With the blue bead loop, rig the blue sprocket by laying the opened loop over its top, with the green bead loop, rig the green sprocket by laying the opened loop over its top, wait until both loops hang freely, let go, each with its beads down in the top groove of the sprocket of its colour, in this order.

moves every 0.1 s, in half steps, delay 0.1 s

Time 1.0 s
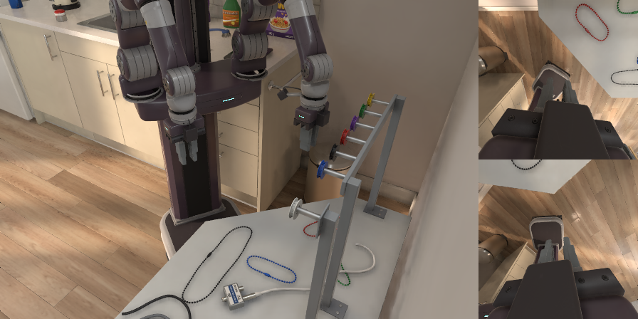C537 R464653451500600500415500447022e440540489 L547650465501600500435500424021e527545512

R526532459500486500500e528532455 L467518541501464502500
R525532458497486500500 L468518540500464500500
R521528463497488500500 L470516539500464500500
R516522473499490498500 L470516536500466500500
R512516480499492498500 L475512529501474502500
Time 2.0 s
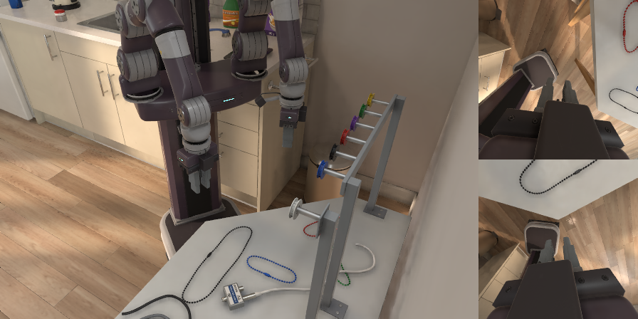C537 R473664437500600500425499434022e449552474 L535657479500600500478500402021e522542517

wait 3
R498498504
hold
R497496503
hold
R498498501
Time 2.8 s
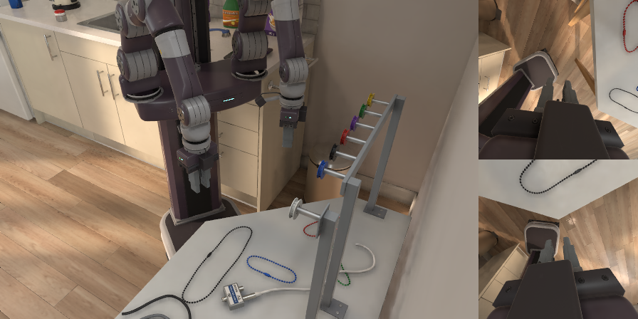C537 R473664437500600500425499434022e449552474 L535657479500600500478500403021e522542517

B501499501
B506493509
L498498501 B515483523
B524473538
B532465548
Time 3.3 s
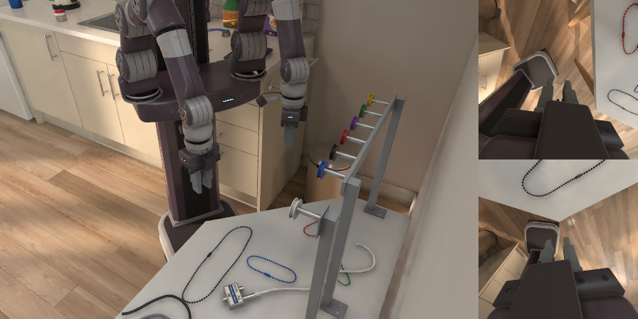C537 R475664435499600499427499432022e450552470 L536657479500600500481500402021e521542515

B538459555
B540457559
B538459557
L501498504 B534463551
B526471540
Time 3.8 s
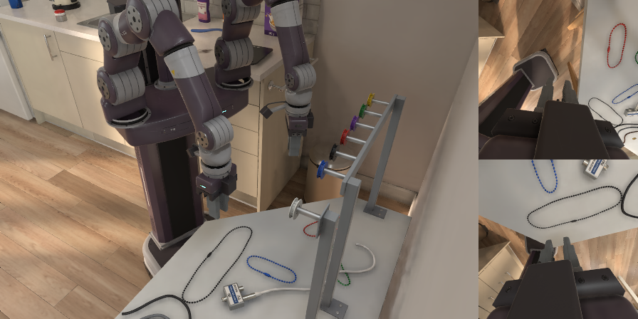C537 R488664412500600500442500418022e456552442 L539657467500600500501500400021e517542501

B518480528
B508491512
hold
hold
hold
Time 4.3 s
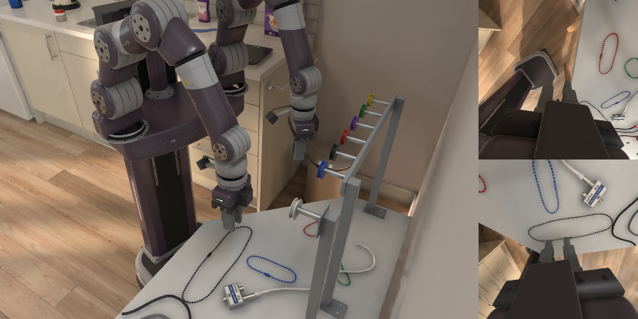C537 R495664404500600500450500414022e461552432 L541657464500600500510500400021e516542495

hold
hold
hold
hold
hold
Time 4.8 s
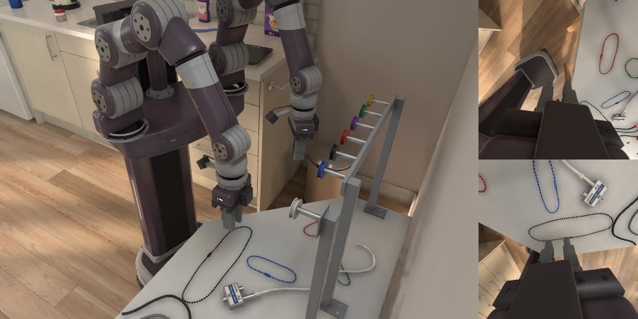C537 R495664404500600500450500414022e461552431 L541657464500600500510500400021e516542495

hold
hold
R498490501e502492499 L498490501e502492499
R498474501e500476500 L498474501e500476500
R498458501e500464500 L498458501e500464500
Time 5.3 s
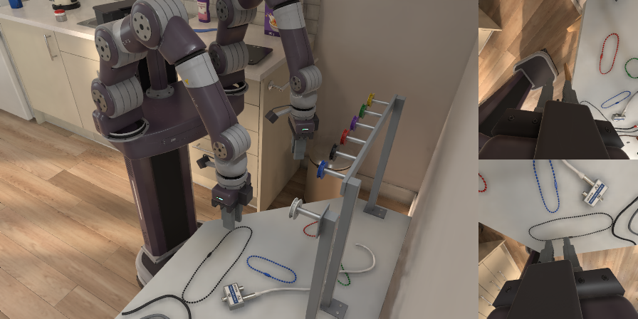C537 R495663404500600500450500414022e461551432 L541656464500600500510500400021e516541495

R498452501e498458501 L498452501e498458501
R498452501e500458500 L498454501e498458501
R498462501e503462497 L498462501e503462497
R498478501e505476496 L498478501e505474493
hold
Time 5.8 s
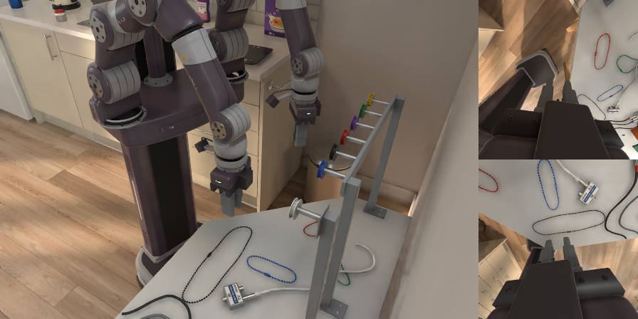C537 R495652404500600499450499414022e460540432 L541644464500600500510500400021e515530496

L498498501
R498498501
hold
hold
R510508497
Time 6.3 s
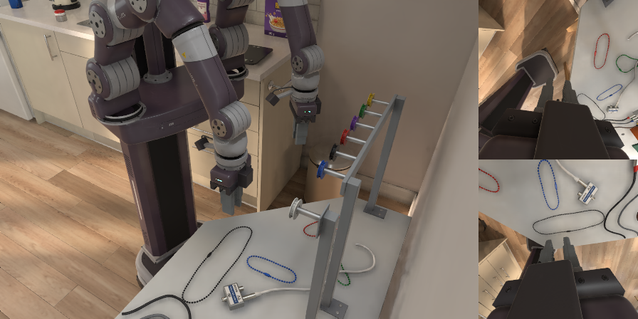C537 R495651404500600499450499414022e461539432 L541644464500600500510500400021e516529495

R525522492
R541540489
R555554484
R564562482
R567566480499498498500
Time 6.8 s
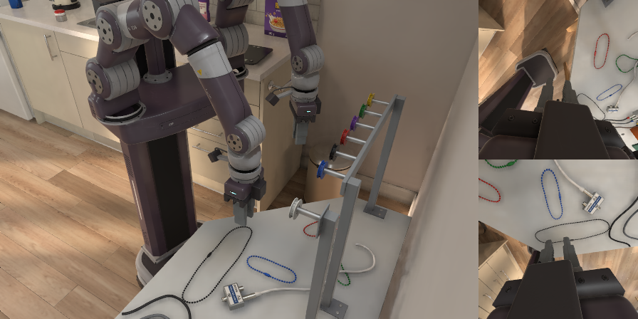C537 R504660402499600500450499414022e468548428 L541644464500600500510500400021e516529495

R564562480
R558556482500498497500
R545542488
R528528492
R513512497
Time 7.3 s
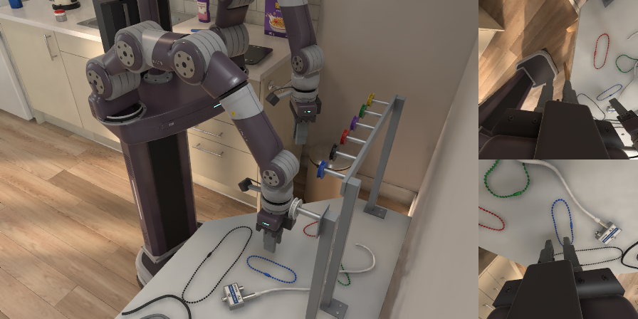C537 R520676397499600501451500413022e480568423 L541644464500600500510500400021e516529495

hold
hold
hold
R498516501
R497534503
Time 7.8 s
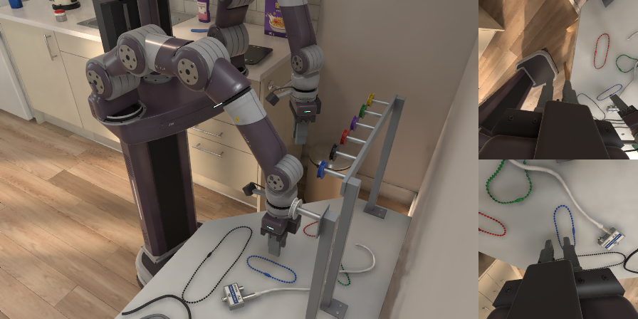C537 R522678396500600500451500413022e481570423 L541644464500600500510500400021e516529495

R498544504
R498546504
R497542503500502500500
R498534501
R498522501
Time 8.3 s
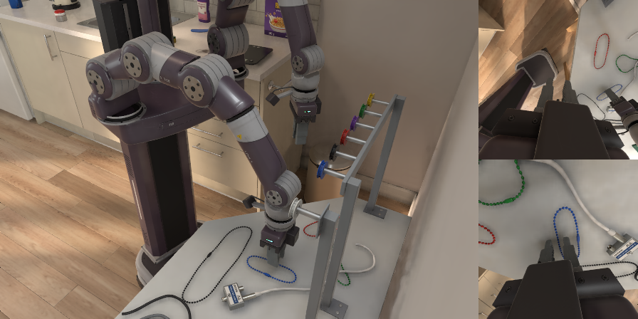C537 R521689397499600500450500413022e483580422 L541644464500600500510500400021e516529495

R498512501
hold
hold
hold
R498502501500500500490
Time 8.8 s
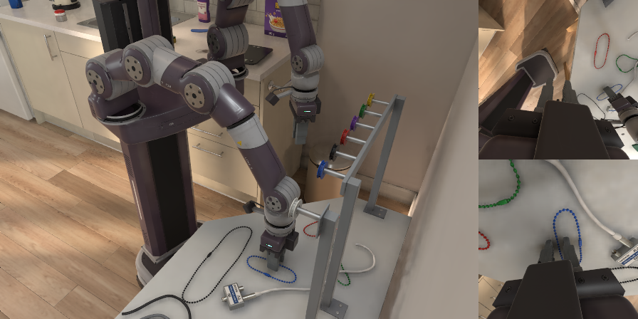C537 R521692397500600500450500413022e483582422 L541644464500600500510500400021e516529495

hold
hold
hold
R497502503500500500494
hold
